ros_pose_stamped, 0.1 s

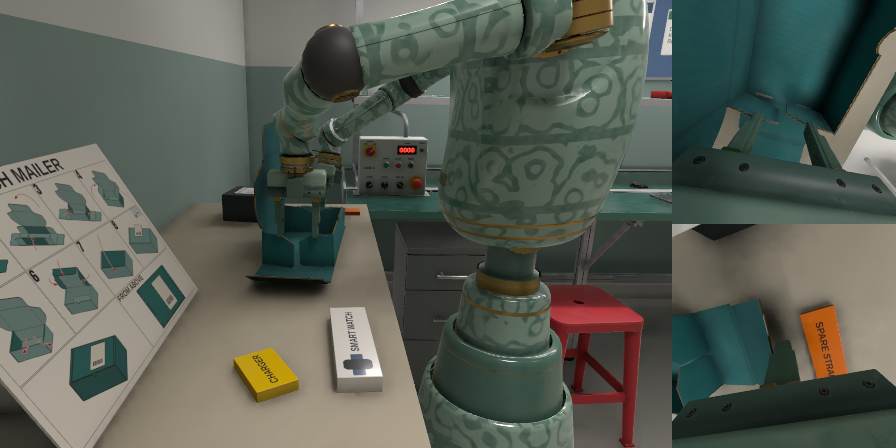R 410 -369 28, 15 25 -96, -4 -97 -25, 0. L 434 20 80, 0 0 -100, -100 0 0, 59. Base. Camera 334 938 361, 2 -96 -28, -100 -3 1
right_pose: {position: {x: 0.4101, y: -0.3691, z: 0.0277}, orientation: {x: -0.989, y: 0.030, z: -0.074, w: 0.127}}
right_gripper: {position: 0.0000}
left_pose: {position: {x: 0.4337, y: 0.0197, z: 0.0805}, orientation: {x: 0.705, y: -0.709, z: 0.001, w: 0.000}}
left_gripper: {position: 0.0588}
base: {forward: 0.0000, left: 0.0000, turn_left: 0.000}

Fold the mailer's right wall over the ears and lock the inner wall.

right_pose: {position: {x: 0.4110, y: -0.3510, z: 0.0221}, orientation: {x: -0.985, y: 0.040, z: -0.081, w: 0.147}}
left_pose: {position: {x: 0.4333, y: 0.0220, z: 0.0722}, orientation: {x: 0.706, y: -0.709, z: 0.000, w: -0.003}}
left_gripper: {position: 0.0591}
base: {forward: 0.0000, left: -0.0001, turn_left: -0.001}
